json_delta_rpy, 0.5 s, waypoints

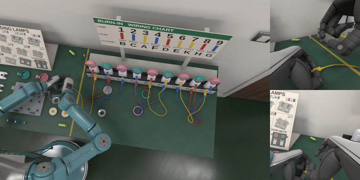R 573 -167 84, 21 51 -84, 96 -29 6, 12, tips 17 28 106, 17 66 108, 6 43 74. L 581 -153 -3, -14 -62 -77, -97 23 -1, 2, tips 19 -34 106, 19 -58 107, 7 -44 72. Base. Camera 244 -617 1357, 24 1 -97, 7 -100 1

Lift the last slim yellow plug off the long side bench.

{"right": {"position": {"x": 0.3, "y": -0.1, "z": -0.1}, "grip": 0.13, "thumb": {"thumb_x": 0.1, "thumb_y": 0.2, "thumb_z": 0.0}, "index": {"index_x": 0.0, "index_y": -0.1, "index_z": -0.1}, "middle": {"middle_x": 0.0, "middle_y": 0.2, "middle_z": -0.7}}, "left": {"position": {"x": -1.4, "y": 0.8, "z": 27.4}, "rotation": {"roll": 0.3, "pitch": 0.2, "yaw": -0.1}, "grip": 0.00, "thumb": {"thumb_x": 0.0, "thumb_y": -2.9, "thumb_z": -0.8}, "index": {"index_x": 0.6, "index_y": 2.3, "index_z": -0.5}, "middle": {"middle_x": 0.0, "middle_y": -0.1, "middle_z": -5.8}}}
